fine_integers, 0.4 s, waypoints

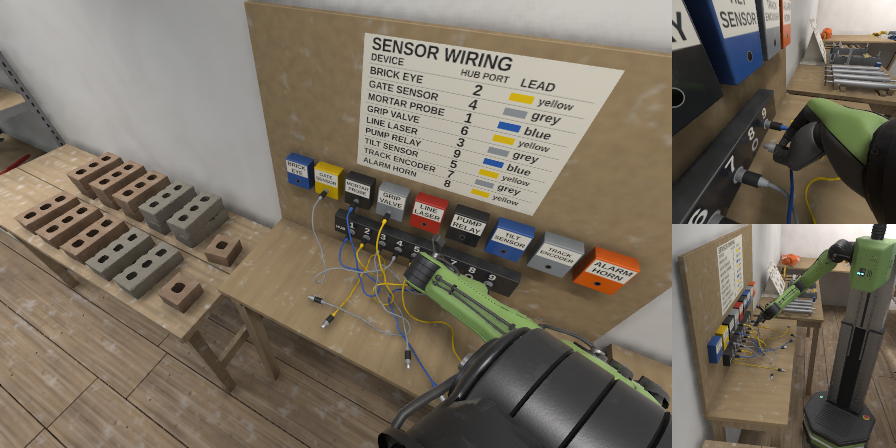R 287 -564 939, 26 -49 -83, -89 -46 -1, 2, tips 17 36 124, 15 60 126, 7 45 63, -11 44 55. Base. Head -34 46. Camera 117 -46 1625, 58 -39 -72, -56 -83 0
28683,-56408,93923,23480,-14311,7220,168,1745,3607,12397,1539,6042,12597,670,4508,6280,-1056,4373,5514,0,0,0,-5989,8001

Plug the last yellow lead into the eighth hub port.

29242,-57375,93868,23896,-13853,6788,0,1745,5307,11797,1829,4204,11936,666,4504,6287,-1053,4328,5553,-2,0,0,-5987,8000
